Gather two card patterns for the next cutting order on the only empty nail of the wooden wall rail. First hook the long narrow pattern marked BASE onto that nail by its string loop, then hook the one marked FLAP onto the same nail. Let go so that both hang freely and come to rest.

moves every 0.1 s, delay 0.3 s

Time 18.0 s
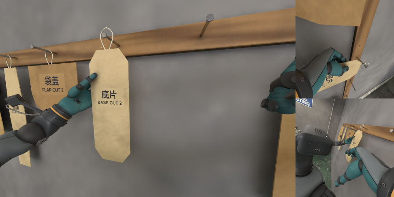C507 R536509257443582499432454557096t515488623i521606624m504606625r487607622l472604602e597538272 L457492335569428490496509401000t515458624i522444625m504447625r488450621l473448610e415545251

L502507506
L501507503
L500505501
hold
hold
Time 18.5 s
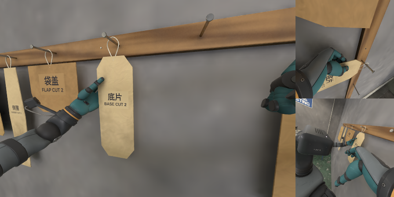C507 R536509256443582499432454557096t515488623i521606624m504606625r487607622l472604602e596538272 L459496341569428491496509400000t515458624i522444625m504447625r488450621l473448610e421547256

hold
hold
L500499497
hold
L500499497
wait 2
Lt500489496i499508497r500501500
Lt500496499i500503499m500501500
Lt500501500i500499500m500499500r500499500l500499500
Lt500501500m500498500l500498500
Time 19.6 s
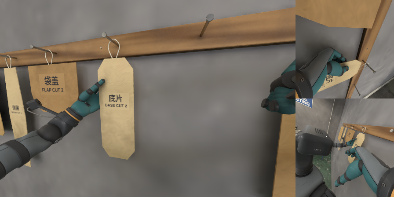C507 R536509256443582499432454557096t515488623i521606624m504606625r487607622l472604602e596538272 L459496341569428491496509400000t515459624i521444625m504447625r488449622l473448610e421547256

L499500497500501500500t500501500i500498500m500498500r500498500l500497500
Lt500502500i500498500m500497500r500497500l500497500
L500499498500500500500t500507500i500494500m500494500r500492500l500494500
Lt500512500i500489500m500489500r500484500l500485500
Lt500516500i500485500m500485501r500481500l499485500
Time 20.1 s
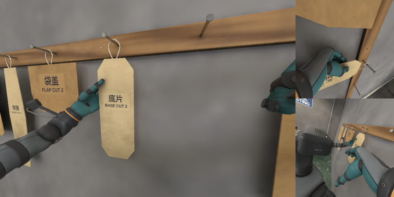C507 R536509256443582499432454557096t515488623i521606624m504606625r487607622l472604602e596538272 L459497341569428490495509401003t515461624i522442625m504444625r488447622l473445609e421547256

Lt500513500m500487501l500486500
Lr500492500l500491500
Lt500504500r500497500
hold
hold
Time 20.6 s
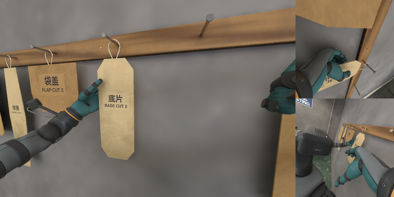C507 R536509256443582499432454557096t515488623i521606624m504606625r487607622l472604602e596538272 L459496341569428490495509400038t515479624i522426625m504427626r488426622l472425610e421547256

hold
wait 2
L498500497499499501500
L496501497498498501500
L492503498496495502500
L488504499493493503500
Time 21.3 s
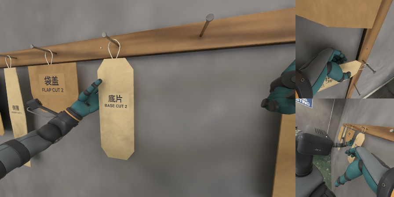C507 R536509256443582499432454557096t515488623i521606624m504606625r487607622l472604602e596538272 L458497341569428491496508400040t515480624i522425625m504426626r488425622l472423610e420546256

L485505499490491504500
L484505498489489505500
L484504495489489505500
R500500498 L485503492490490505500
L487503484492492504500
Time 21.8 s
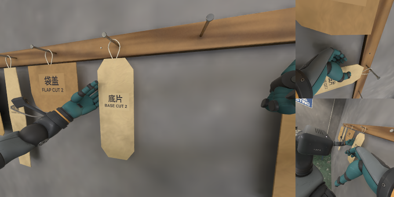C507 R536509256443582499432454557096t515488623i521606624m504606625r487607622l472604602e597538272 L452499343573433512511493401040t515481624i522425625m504426626r488425622l472423610e413543247

L487504477494495501500
L485508475495499496500
L483515478495502491500
L480526489493505485500
L478535499491506480500
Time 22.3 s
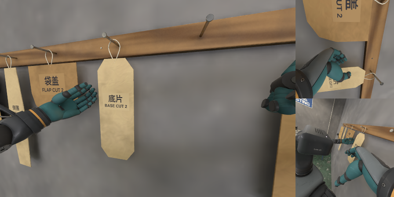C507 R536509256443582499432454557096t515488623i521606624m504606625r487607622l472604602e597538272 L444503335572438531523479405040t515481624i522425625m504426626r488425622l472423610e403542233

L478541506490507476500
L478544510489508474500
L479545513489508474500e500516508
L480542515489508474500
L485533516490507477500
